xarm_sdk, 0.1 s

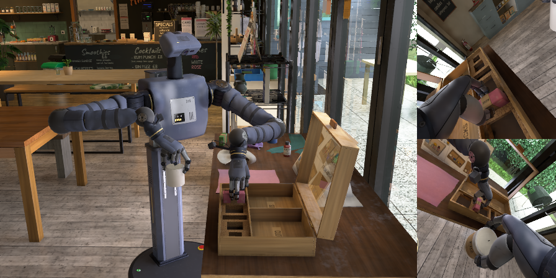R 429 -208 184, 1 0 -100, 74 67 1, 63, tips 16 8 124, 24 84 125, 6 86 125, -10 43 56, -22 41 51. L 547 -22 74, 0 0 -100, -83 56 0, 23, tips 16 -27 124, 24 -64 125, 6 -65 125, -10 -43 56, -22 -42 51. Base. Camera 1720 -851 743, -81 50 -30, 53 85 -2
right.set_servo_cartesian([429.0, -208.1, 184.2, 179.7, 0.1, 131.9])
right.set_gripper_position(554)
right.move_thumb(15.6, 7.7, 124.2)
right.move_index(24.1, 84.5, 125.0)
right.move_middle(6.2, 86.0, 125.1)
right.move_ring(-9.7, 42.9, 55.7)
right.move_little(-21.6, 41.3, 51.1)
left.set_servo_cartesian([547.3, -22.3, 73.9, -180.0, -0.1, -124.1])
left.set_gripper_position(200)
left.move_thumb(15.8, -26.8, 124.2)
left.move_index(24.2, -64.4, 125.2)
left.move_middle(6.3, -64.6, 124.9)
left.move_ring(-10.0, -42.7, 55.8)
left.move_little(-21.9, -41.9, 50.8)
base.move(0.0, 0.0, 0.0)

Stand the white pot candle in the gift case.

right.set_servo_cartesian([428.6, -207.8, 185.3, 179.7, 0.2, 131.9])
right.set_gripper_position(423)
right.move_thumb(15.6, 24.7, 123.2)
right.move_index(22.5, 75.9, 125.1)
right.move_middle(6.0, 78.4, 124.1)
right.move_ring(-9.9, 42.3, 56.0)
right.move_little(-21.3, 41.3, 51.2)
left.set_servo_cartesian([547.2, -21.4, 70.7, -179.9, 0.0, -124.1])
left.set_gripper_position(71)
left.move_thumb(18.1, -48.0, 118.0)
left.move_index(22.7, -54.4, 122.2)
left.move_middle(5.4, -55.4, 121.4)
left.move_ring(-10.5, -42.2, 56.4)
left.move_little(-21.4, -41.5, 51.0)
